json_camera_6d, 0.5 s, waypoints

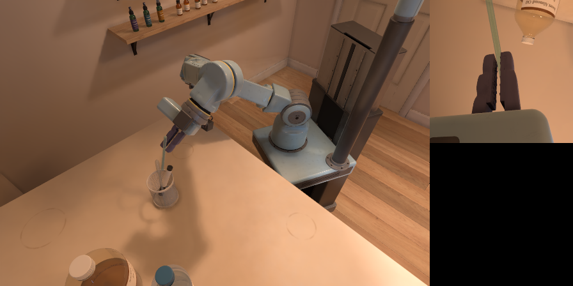R -108 7 604, -63 76 19, 74 65 -16, 5. Base. Camera 718, -6 -69 -72
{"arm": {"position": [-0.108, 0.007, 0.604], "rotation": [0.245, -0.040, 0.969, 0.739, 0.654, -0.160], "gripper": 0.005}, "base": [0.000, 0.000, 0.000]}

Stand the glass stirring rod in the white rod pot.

{"arm": {"position": [-0.154, 0.022, 0.625], "rotation": [0.459, 0.204, 0.865, 0.599, 0.647, -0.471], "gripper": 0.003}, "base": [0.000, 0.000, 0.000]}
